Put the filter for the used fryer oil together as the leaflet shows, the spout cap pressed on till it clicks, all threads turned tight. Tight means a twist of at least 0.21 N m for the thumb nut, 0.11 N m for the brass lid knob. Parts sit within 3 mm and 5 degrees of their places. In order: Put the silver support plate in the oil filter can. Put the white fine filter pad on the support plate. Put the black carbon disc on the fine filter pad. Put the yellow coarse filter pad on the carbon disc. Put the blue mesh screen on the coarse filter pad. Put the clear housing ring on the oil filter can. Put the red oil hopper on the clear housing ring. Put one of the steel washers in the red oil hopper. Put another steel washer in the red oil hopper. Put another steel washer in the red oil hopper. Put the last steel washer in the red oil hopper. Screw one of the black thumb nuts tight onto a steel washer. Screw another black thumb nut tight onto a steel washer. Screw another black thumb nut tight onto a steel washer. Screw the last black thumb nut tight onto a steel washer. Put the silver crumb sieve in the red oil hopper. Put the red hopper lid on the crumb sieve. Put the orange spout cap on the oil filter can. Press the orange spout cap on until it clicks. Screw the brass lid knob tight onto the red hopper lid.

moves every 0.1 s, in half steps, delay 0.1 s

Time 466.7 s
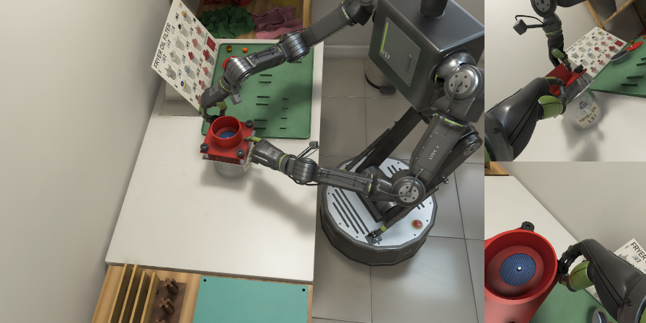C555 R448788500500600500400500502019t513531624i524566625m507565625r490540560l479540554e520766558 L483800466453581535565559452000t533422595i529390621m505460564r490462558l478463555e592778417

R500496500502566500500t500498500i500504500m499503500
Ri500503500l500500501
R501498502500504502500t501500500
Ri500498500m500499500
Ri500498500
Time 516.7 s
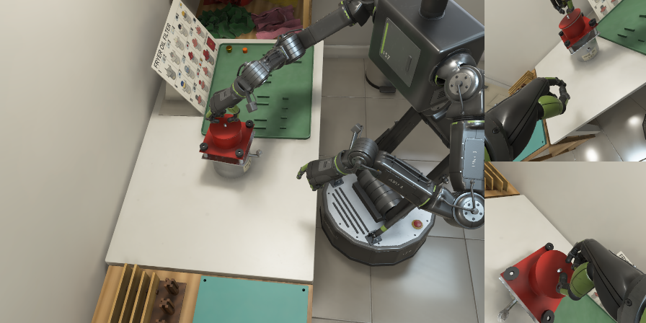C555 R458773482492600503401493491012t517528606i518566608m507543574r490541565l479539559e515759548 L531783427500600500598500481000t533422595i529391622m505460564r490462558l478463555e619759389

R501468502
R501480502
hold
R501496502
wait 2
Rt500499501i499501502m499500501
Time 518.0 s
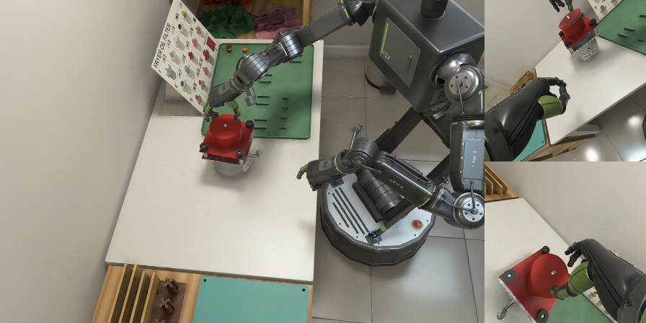C555 R458767482493600503401493491075t518499625i520600625m504578623r490540566l479539559e513756547 L531783427500600500598500481000t533422595i529391622m505460564r490462558l478463555e619759389

Rt499496499i502503499m501513499
Rt499498499
hold
Rt500501500i501500500m500499500
R503490507t500513502i500489501m500488500
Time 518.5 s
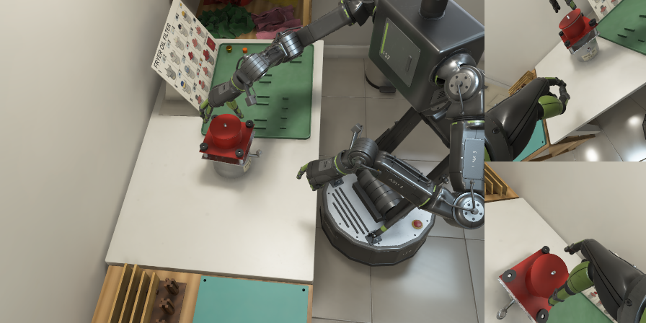C555 R458767482493600503401493491096t515487623i524604625m506606625r490540566l479539559e513756547 L531783427500600500598500481000t533422595i529391622m505460564r490462558l478463555e619759389

R503476515t500516502i500489500
R504474538502502499500i500491499m500489500
R504486563i500492499m500488500
R506502590502502499500i500489500m500488500
R508514607502504499500t500501498i500487500m500488500
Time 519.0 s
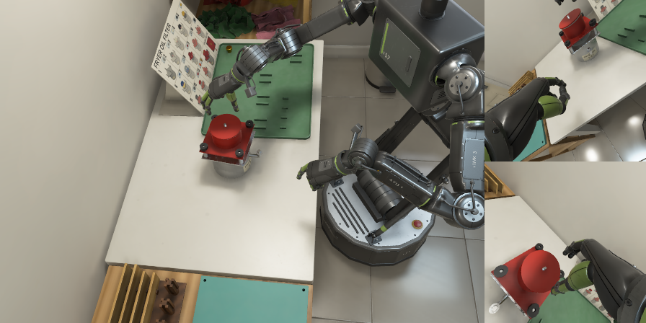C555 R459763489493600504401494492071t515505627i524590625m506592626r490540566l479539559e513755552 L531783427500600500598500481000t533422595i529391622m505460564r490462558l478463555e619759389

R509520619502506499500t500507499i500488500m500488500
R511522622502504499500t500509500i500495500m500493500e527514607
R511524622504504499500t500510500i500495500m500495500
R510524624504504499500t500511500m500496500
R509524621502504499500t500505499i500495499m500495499
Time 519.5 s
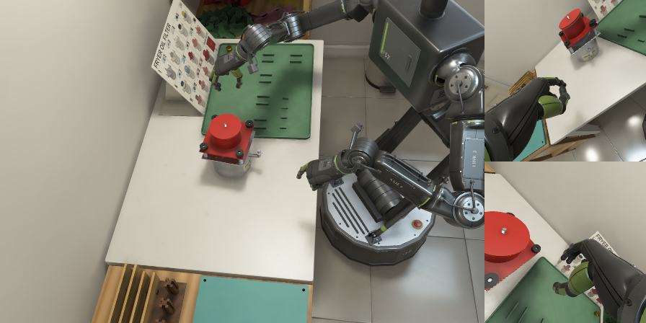C555 R461769521494600507400495495048t515513625i524576625m506576626r490540566l479539559e519760579 L531783427500600500598500481000t533422595i529391622m505460564r490462558l478463555e619759389

R510524624502504499500t500503500i500499500m500498500
R511524622504504499500t500506499i500497500m500497499
R511524622505504497500t501514497i499494499m500494498r500500497l500500498
R509524621503504497500t500503500i500499500m500499500r500500501l500501500
R509524621502504499500t499496501i500503501m500503501r500500501l500500501
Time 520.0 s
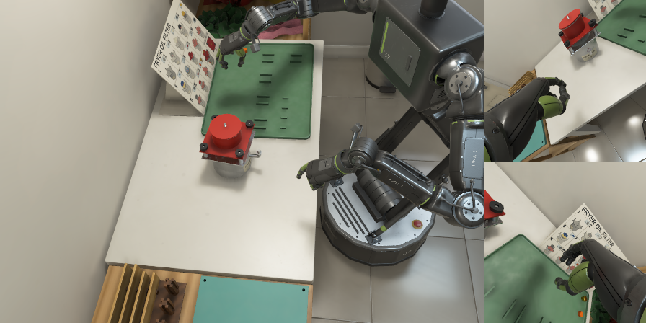C555 R463777555496599510400496499031t516524624i524570625m506570624r490540565l479539559e535757607 L531783427500600500598500481000t533422595i529391622m505460564r490462558l478463555e619759389

R509522619504504499500l500500501
R509520611504504499500i500503500e562468551
R510522609502504499500t500499500e563506529
R510528617502506499500
R510532617504506499500
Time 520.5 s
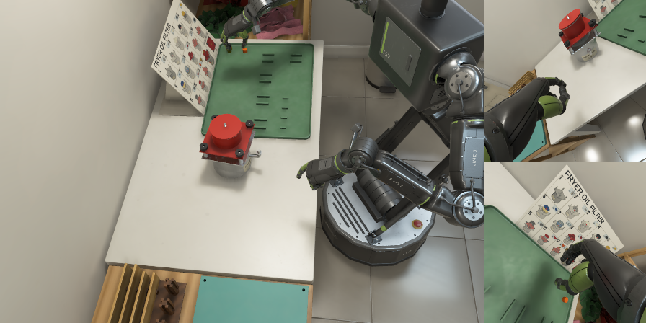C555 R465784587498599512400498502037t515521624i524573625m506573625r490540566l479539560e553748624 L531783427500600500598500481000t533422595i529391622m505460564r490462558l478463555e619759389

R510538617504504499500
R511550613504504499500
R509564603504506499500
R507576586504506499500
R506586563504504499500
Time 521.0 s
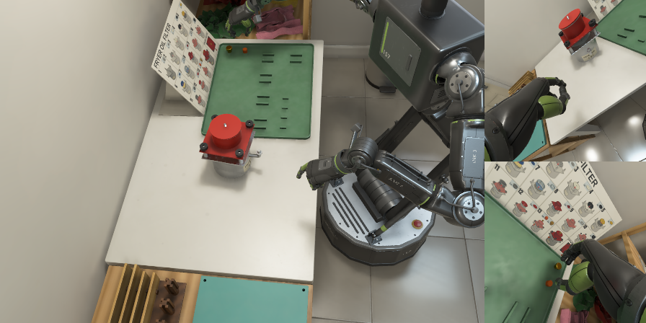C555 R467797618500599514400499507037t515521624i524573625m506573625r490540566l479539560e566754626 L531783427500600500598500481000t533422595i529391622m505460564r490462558l478463555e619759389

R505584540e504518491
R502566519504502501500
R503546507
R502524500502502500500
R502506499
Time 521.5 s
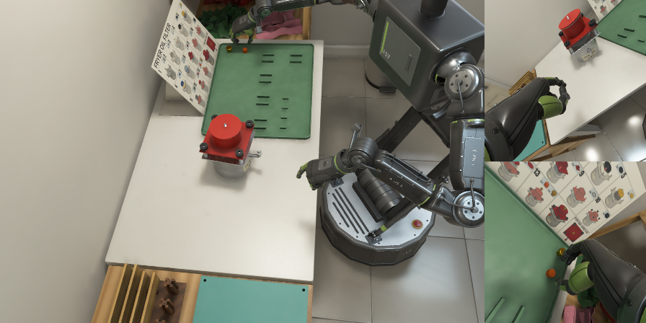C555 R468818629502599517400500510037t515521624i524573625m506573625r490540566l479539560e567760623 L531783427500600500598500481000t533422595i529391622m505460564r490462558l478463555e619759389

R502500499
R502500499
hold
hold
hold
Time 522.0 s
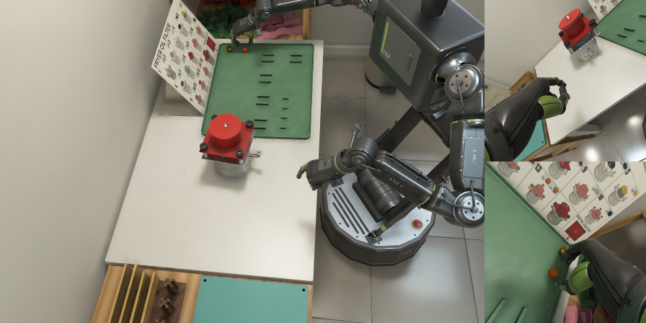C555 R468819629501598517401500510037t515521624i524573625m506573625r490540566l479539560e567760622 L531783427500600500598500481000t533422595i529391622m505460564r490462558l478463555e619759389

hold
hold
R503496497
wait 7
R504508499
R506520501
R505524503
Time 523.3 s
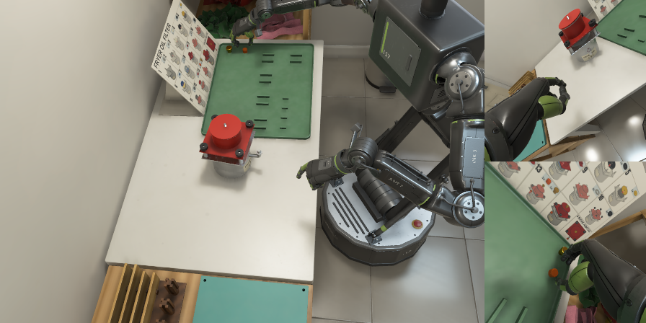C555 R468820629501598517401500510037t515521624i524573625m506573625r490540566l479539560e567761622 L531783427500600500598500481000t533422595i529391622m505460564r490462558l478463555e619759389

R504522501
R504520501
R504516501500500500500
R502506499
R502500499
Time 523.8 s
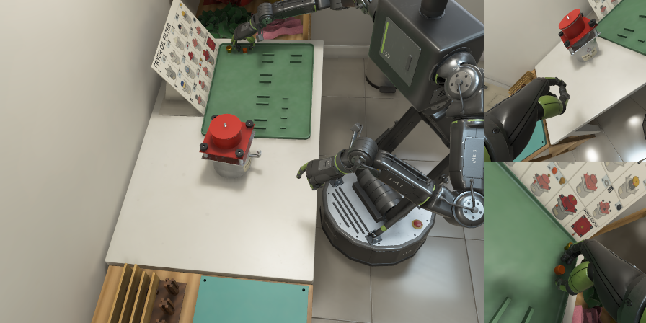C555 R469826629502598517401500510037t515521624i524573625m506573625r490540566l479539560e567763620 L531783427500600500598500481000t533422595i529391622m505460564r490462558l478463555e619759389

hold
Rt500506500i500495500m500494500
Rt500512500i500489500m500488500
Rt500512500i500489500m500488500
Rt500502500i500499500m500499500
Rt501511497i499495499m500495498r500500498l500500499
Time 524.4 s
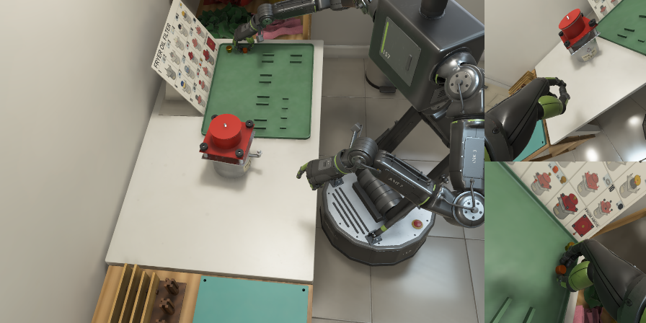C555 R469827629502598517401500510018t515530624i524564625m506563626r490540566l479539560e567763620 L531783427500600500598500481000t533422595i529391622m505460564r490462558l478463555e619759389

Rt502519493i499491497m500492496r500500497l501500497
Rt503525491i498486496m500487495
Rr500500497l501501497
Rt502521492r500500497l501501497
Rt501519493i498488496m499491496
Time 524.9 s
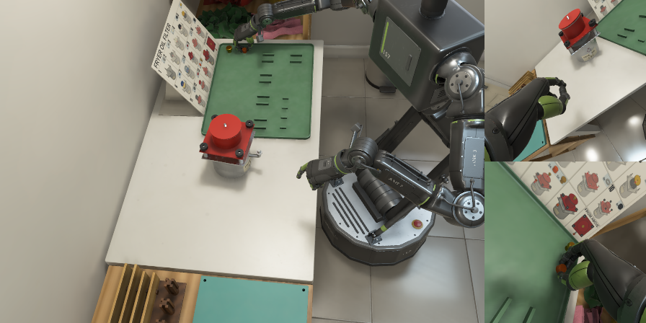C555 R469827629502598517401500510012t516535623i524563625m507560624r490540563l479539557e567763620 L531783427500600500598500481000t533422595i529391622m505460564r490462558l478463555e619759389

Rt501518493i499489496r500500497l500500498
R500494498t501516494i499491497m499493497l500500498
R500480498t501515495r500501497l500500498
R502462499500498500500t501514495l500501498
R504440493500490500500m500494497
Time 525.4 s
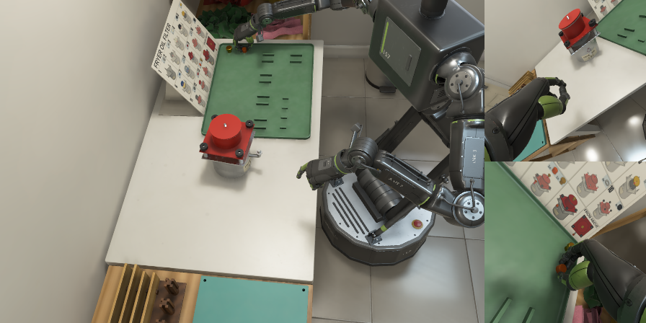C555 R469825629502598517401500510012t515534624i524563625m506560625r491540559l479540553e567763621 L531783427500600500598500481000t533422595i529391622m505460564r490462558l478463555e619759389

R505424481500482500500i498492498m500494498r499501499
R506412456500476500500r499501499l500501499
R510410432500470500500
R513422409500468500500
R515438391499468498500t501513496i499491497r500501499
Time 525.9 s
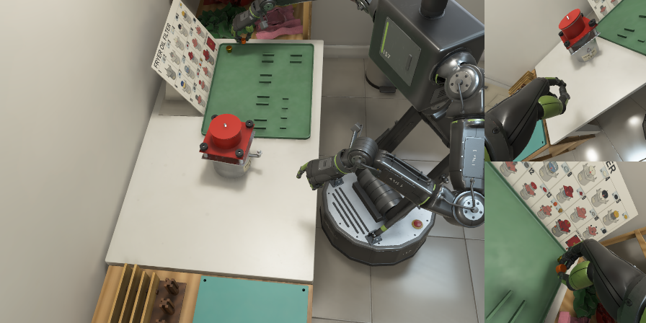C555 R470806621498598518400499492013t515534623i523563625m506561625r490542557l478541551e569754626 L531783427500600500598500481000t533422595i529391622m505460564r490462558l478463555e619759389

R517456383499468498500e484478507
R516466378500468500500e476478505
R516474376500470500500i499492498e467478503
R516478376498468500500
R515478374498468500500t501513496
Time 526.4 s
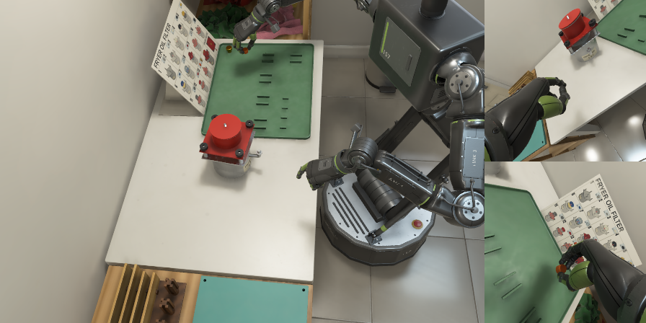C555 R473794589493598517407500463013t515534624i524563625m506560625r490543556l478542551e564749628 L531783427500600500598500481000t533422595i529391622m505460564r490462558l478463555e619759389

R514480376498468500500
R516480387498470500500e442482483
R513480398498474500500t501512496i498493497m500495497e455540463
R513480392498474500500m500495498e453570446
R515480382498470500500t501511497e446568434
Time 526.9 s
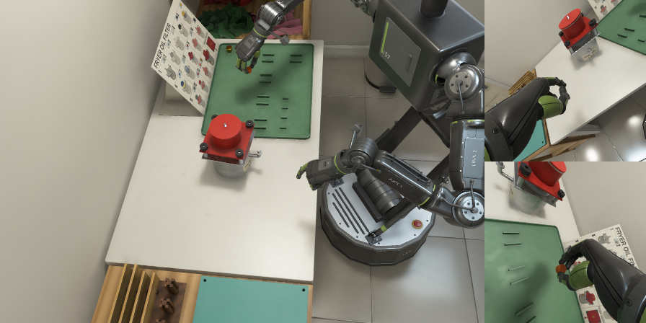C555 R476789557489598514421500438013t515534624i524563625m506560625r490543556l478542551e550746624 L531783427500600500598500481000t533422595i529391622m505460564r490462558l478463555e619759389

R516480376498468500500t501513496i499492498
R514478376498468501500t501515495m500494497
R514478378500468502500
R514478378500468500500i499491497m500493497
R514478378498468500500
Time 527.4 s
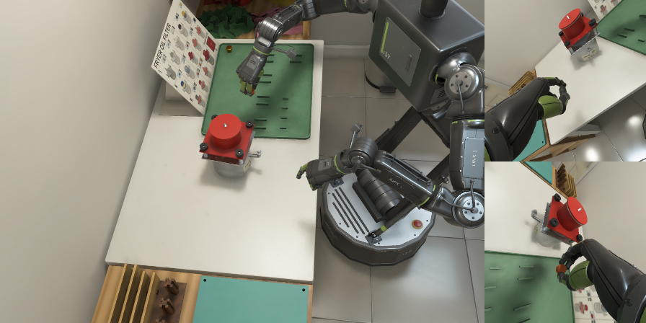C555 R480784523486598510443500418013t515534624i524563625m506560624r490543556l478542551e533761602 L531783427500600500598500481000t533422595i529391622m505460564r490462558l478463555e619759389

R514478378498468500500
R516482378498470500500
R516490376498470501500
R514510388498470501500
R511534408500472500500
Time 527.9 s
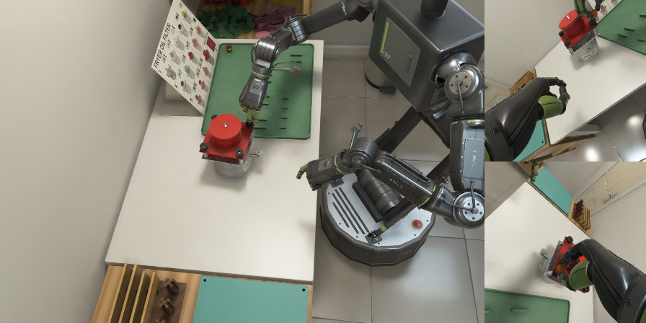C555 R484779489484599505470500405013t515534624i524562625m506560624r490543556l478542551e520764574 L531783427500600500598500481000t533422595i529391622m505460564r490462558l478463555e619759389

R508550438498478500500
R504554472498484501500t501514496m500494498
R503542497
R501522504498498500500
R501508504i498492498
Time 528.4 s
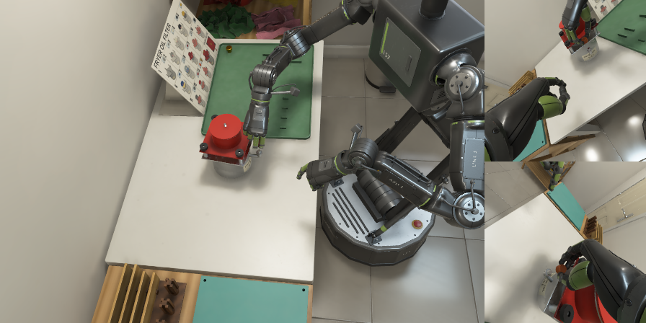C555 R485791474482598502488500401013t515533624i524562625m506560625r490543556l478542551e521767563 L531783427500600500598500481000t533422595i529391622m505460564r490462558l478463555e619759389

R500502502t502513496i498493498m500495498
R500500502t502512496
R501500502
Rt501511497i499493498
Rm499496499
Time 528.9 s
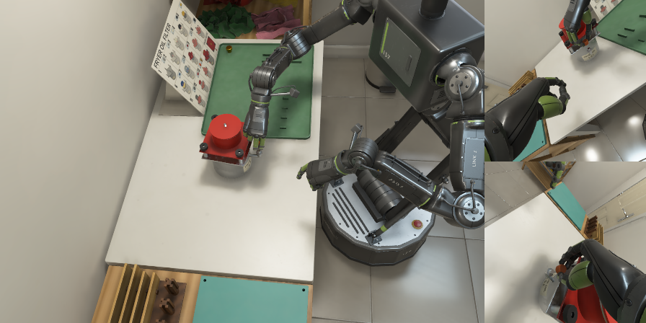C555 R485792474483599502488500401013t516533624i524563625m507560625r490543556l478542551e521768564 L531783427500600500598500481000t533422595i529391622m505460564r490462558l478463555e619759389

hold
hold
Rm500496498
Rt501510497
R501498504i499494498
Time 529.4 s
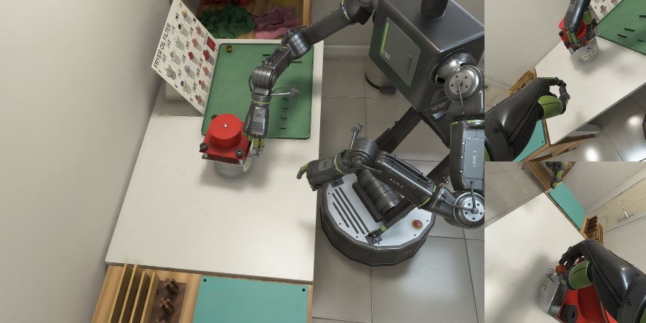C555 R485792474483599502488500401013t515533624i524563625m506560625r490543556l478542551e521768564 L531783427500600500598500481000t533422595i529391622m505460564r490462558l478463555e619759389

hold
R501498504t500510497
hold
hold
hold
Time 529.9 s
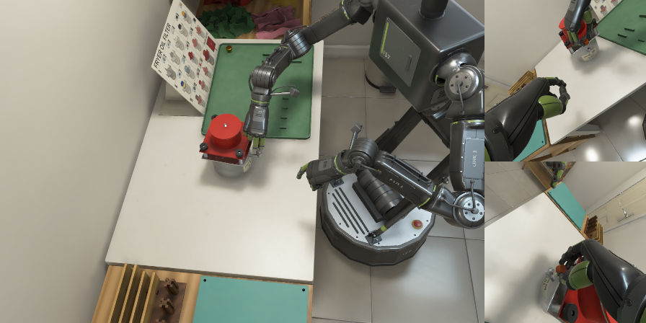C555 R485792474483599502488500401013t515533624i524563625m506560625r490543556l478542551e522768564 L531783427500600500598500481000t533422595i529391622m505460564r490462558l478463555e619759389

hold
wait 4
R500510502499500498500
R498520501497500497500
R498522501495500495500
R500520502
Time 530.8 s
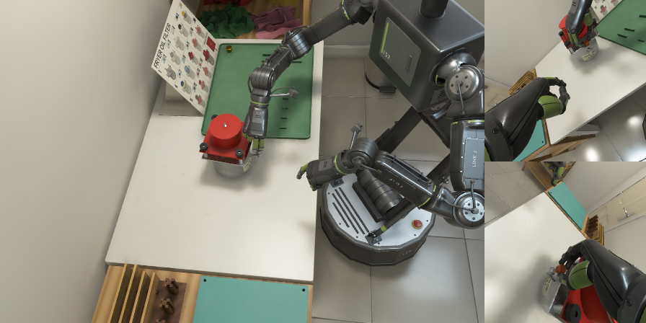C555 R485795474484599501488499401013t515533624i524563625m506560625r490543556l478542551e522769564 L531783427500600500598500481000t533422595i529391622m505460564r490462558l478463555e619759389

R500514502499500498500
R500508502
R501504502
R501504502
R501502502t501511497i499493498
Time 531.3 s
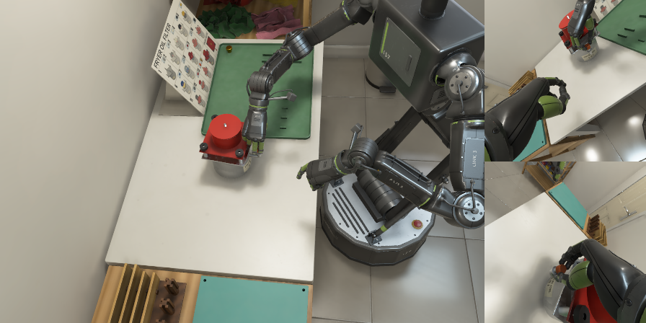C555 R484799474487599499488498401013t515533624i524563625m506560625r490543556l478542551e523770565 L531783427500600500598500481000t533422595i529391622m505460564r490462558l478463555e619759389

R501502502
R502502500
R502504500
R501506502
R501506502
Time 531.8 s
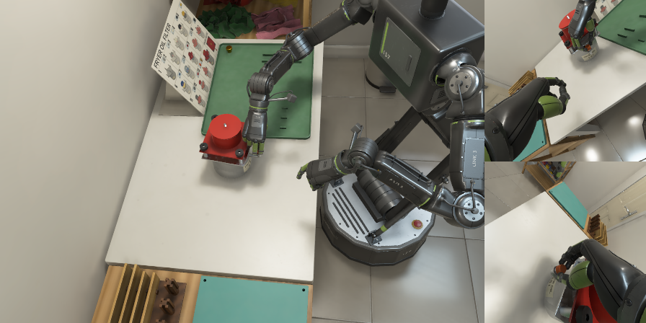C555 R484800474487599499488498401013t515533624i524562625m506560625r490543556l478542551e524771565 L531783427500600500598500481000t533422595i529391622m505460564r490462558l478463555e619759389

R501504502
R502502500
hold
R501500502
hold
